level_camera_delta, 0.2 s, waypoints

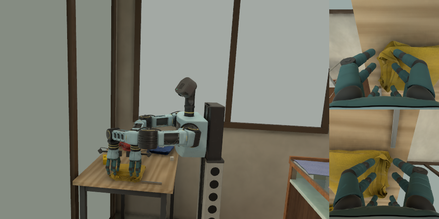R -146 598 1383, 0 100 0, -6 0 -100, 36, tips 19 -26 131, 19 26 131, -19 26 131, -19 -27 131. L -274 598 1395, 0 100 0, 12 0 99, 37, tips 18 27 131, 19 -26 131, -19 -27 131, -19 26 131. Base. Camera 1450, 1 16 99, 100 -4 0

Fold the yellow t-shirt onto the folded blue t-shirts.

R498506502503484500501t500500500i500501500m500501500r500499500 L503506503503509499501t500500500i500499500m500499500r500501500 B500500500
